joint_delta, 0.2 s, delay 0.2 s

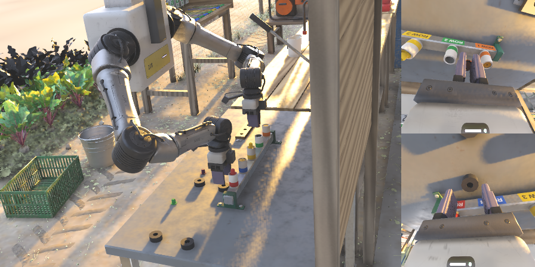R joints 43 50 -79 119 52 -82 72, 362 -208 55, 0 0 -100, 5 100 0, 52. L joints 53 28 -77 113 58 -97 76, 409 68 130, 0 0 -100, 5 100 0, 12. Torso joints 423. Camera 855 -1532 837, -35 85 -40, 94 33 -12

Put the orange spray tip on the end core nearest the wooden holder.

L500571519503517524438496
